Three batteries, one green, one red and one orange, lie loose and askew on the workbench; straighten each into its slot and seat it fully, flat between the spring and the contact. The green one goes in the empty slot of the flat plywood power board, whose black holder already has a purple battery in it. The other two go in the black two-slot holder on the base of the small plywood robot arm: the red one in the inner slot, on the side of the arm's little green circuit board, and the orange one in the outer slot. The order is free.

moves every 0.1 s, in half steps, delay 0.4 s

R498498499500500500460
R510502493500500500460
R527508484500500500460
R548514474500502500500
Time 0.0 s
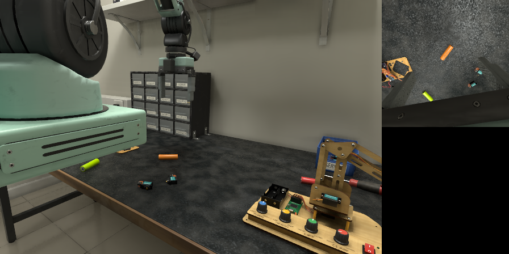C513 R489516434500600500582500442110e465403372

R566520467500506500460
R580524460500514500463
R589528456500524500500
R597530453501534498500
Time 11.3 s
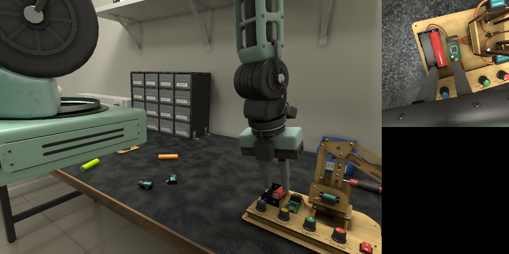C513 R549554357526596506576483438026e514414351

hold
hold
hold
R499508506500502500500
R500516509
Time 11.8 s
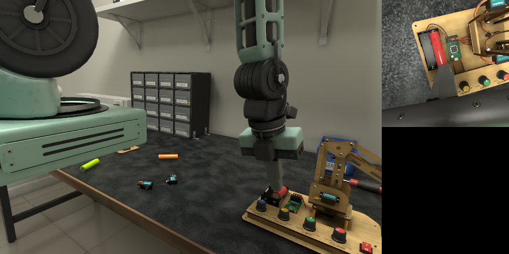C513 R549554357526596506576483438000e514414351

R498518508500502500500
R500514504
R500510504
R504510506
R507512508
R507508508
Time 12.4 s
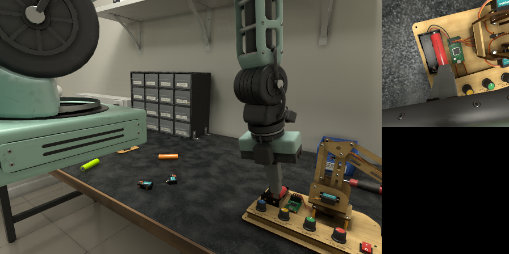C513 R549557358526596506576483437000e516417354

R505498509
R503498508
R505500509
R505502509
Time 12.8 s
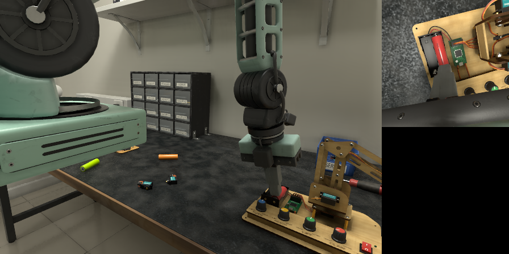C513 R549559359526596505576483437000e517419355

R504506506
R501510503
hold
R501508503
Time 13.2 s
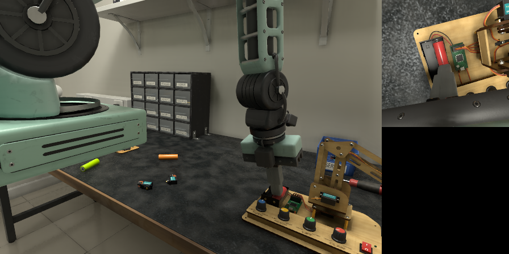C513 R551559361526596505576483437000e517419356

hold
hold
R502508501
R497498501
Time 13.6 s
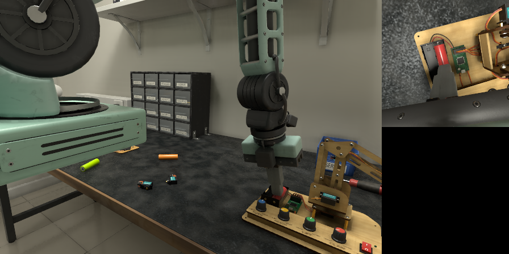C513 R552560362526596505575483437000e518420357

R494478499
R479454501501500498538
R460434506
R435438516499498502500
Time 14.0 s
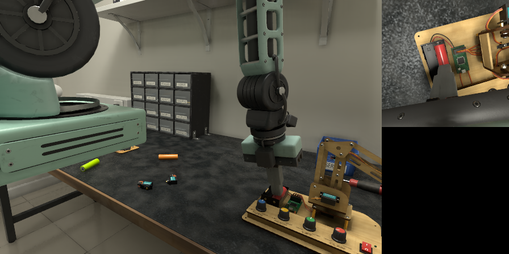C513 R551560362526596505575483437000e517420357

R412454527500494504500
R404474545500492504500
R412486560497490505500
R419492570497490507500
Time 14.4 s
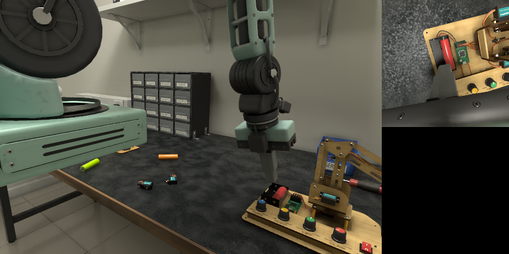C513 R546550363527596506575483437000e510413356

R412496574498488508500
R404500572498488508500
R397502569498488508500
R389502563497486507500
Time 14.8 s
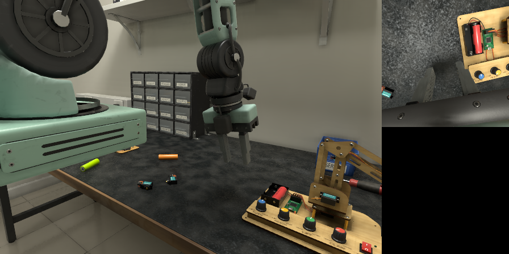C513 R527545374522597506580485442038e495406361

R381504557497486507500
R377504546498486510500
R372506537498486510500
R375506527497486507500
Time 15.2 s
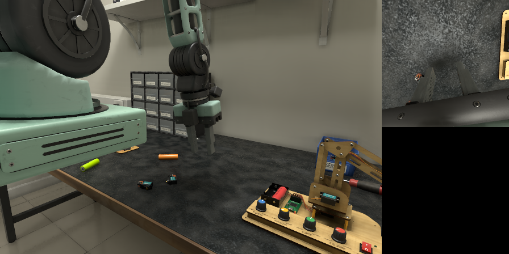C513 R507545388517598506585489449038e480405371

R375508517497488507500
R379508509496488509500
R381510504496488509500
R387510511497488507500
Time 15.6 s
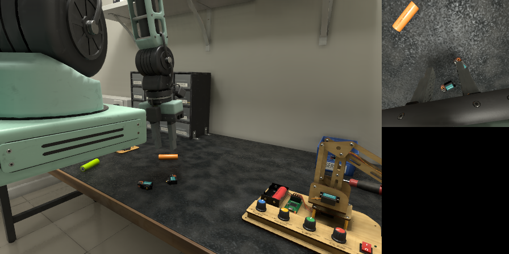C513 R481547398510599505591493459038e464406376

R389512525497490507500
R395510535497490505500
R407508534497492505500
R422506530498494504500
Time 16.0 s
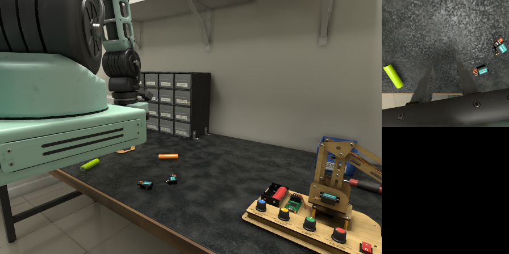C513 R456549399505600502594496467038e449407378

R441506523
R455504516501498503500
R471502511
R484502506
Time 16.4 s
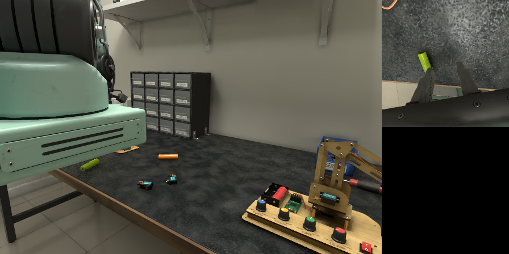C513 R435551406501600500596499473038e435411380

R492500503500500500500
hold
hold
hold
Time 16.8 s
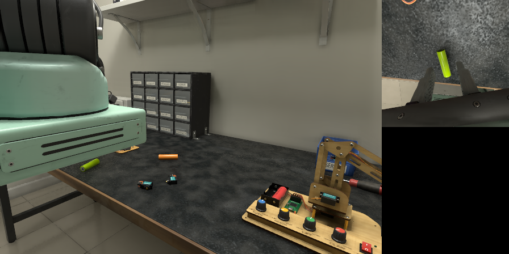C513 R427552409500600500597500474038e429413380

hold
hold
R501500498
hold
R501500498
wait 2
R497506488505500498496
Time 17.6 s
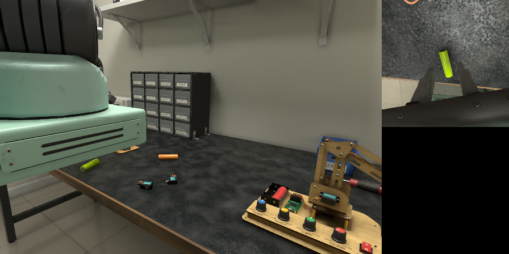C513 R426552410500600500597500474038e428413380

R493512477511500496500
R487520467516498494500
R486526465520498494500
R488534468517500497500
R494540480510500498500
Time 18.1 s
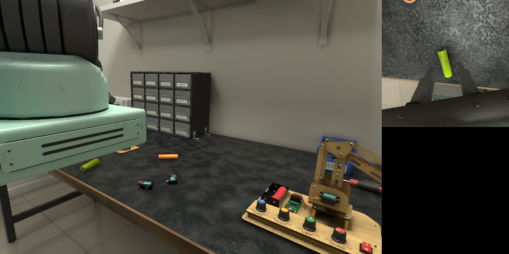C513 R426553409500600501597500474038e428414380

R497538492
R498530499
R499518502
R500512500
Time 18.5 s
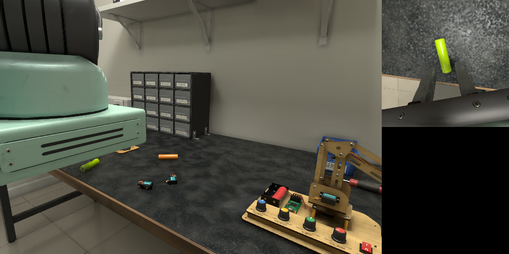C513 R424558402504599514597500475034e423416381

hold
R500500500
hold
R500500500500500500466
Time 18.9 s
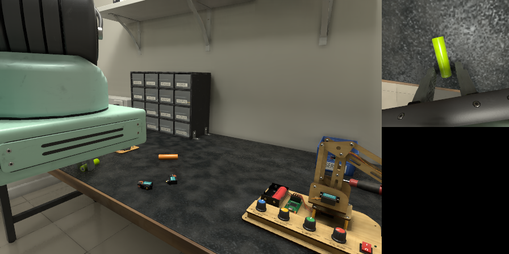C513 R424565402504599515597500475034e422422386

hold
hold
hold
hold
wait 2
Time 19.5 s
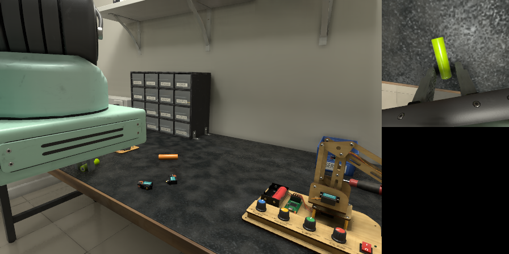C513 R424566402504599515597500475034e422423387

hold
R498478495
R496454494
R496430500502502501500
R493420510503506504500
R490424544505512504500
R487436580506516507500
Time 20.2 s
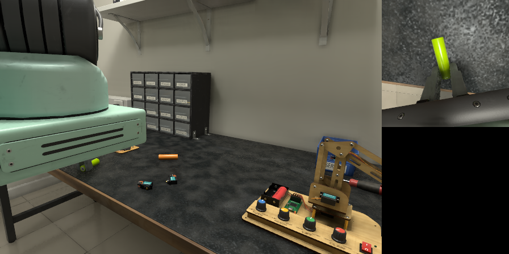C513 R424565401504599515597500475017e422422386

R484456601507516508500
R484468610509518509500
R486476615509520509500
R487478613510520507500e485526522
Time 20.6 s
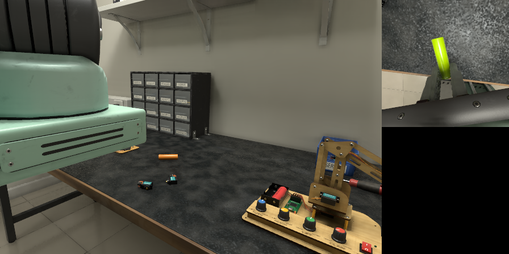C513 R423549405502599517595503470017e423409372

R487480613512520508500e480530524
R485480612512518508500
R489484603508514506500
R491486591507512503500
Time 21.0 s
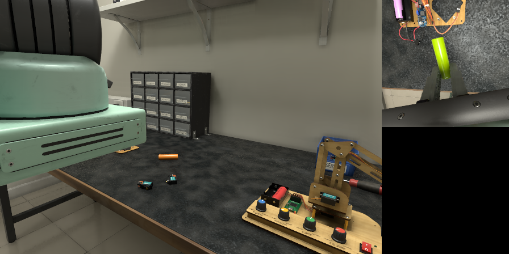C513 R419542427499598522590510458017e422410373

R491488571507508503500
R493490557505506503500
R496492538
R498496523
